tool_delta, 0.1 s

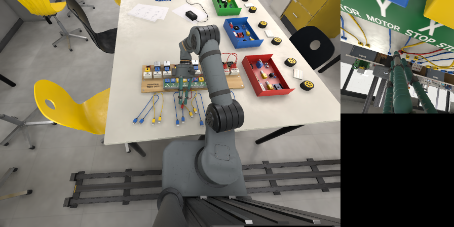R 68 657 408, -7 60 -79, 45 73 51, 25. Base. Head 0 63. Camera 699, 0 89 45, 100 0 0

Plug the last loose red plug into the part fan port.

R503507510501500500500
